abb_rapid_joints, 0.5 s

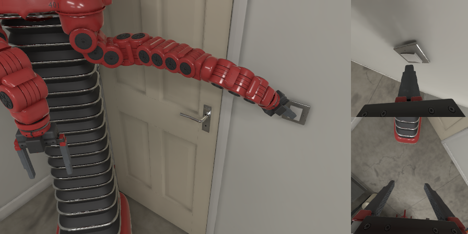R joints 20 37 -30 5 21 -39 48, 587 91 1257, 0 0 -100, 0 100 0, 80. L joints 90 33 -23 -2 -43 -20 -29, 390 879 1205, -14 78 -60, 7 62 78, 0. Torso joints 851. Camera 1151 309 1792, -80 15 -58, 18 98 1
T_ROB_R: MoveAbsJ [19.7,37.3,-29.7,4.6,21.3,-39.4,48.3], vmax, fine, tool0;
T_ROB_R: g_MoveTo 80.0;
T_ROB_L: MoveAbsJ [89.7,32.8,-23.2,-2.4,-43.1,-20.5,-29.2], vmax, fine, tool0;
T_ROB_L: g_MoveTo 0.0;
Set_torso [851.1];

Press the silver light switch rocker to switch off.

T_ROB_R: MoveAbsJ [19.5,37.7,-29.5,4.3,22.5,-39.3,48.2], vmax, fine, tool0;
T_ROB_L: MoveAbsJ [90.2,31.1,-22.7,0.1,-44.0,-21.7,-35.1], vmax, fine, tool0;
Set_torso [847.0];
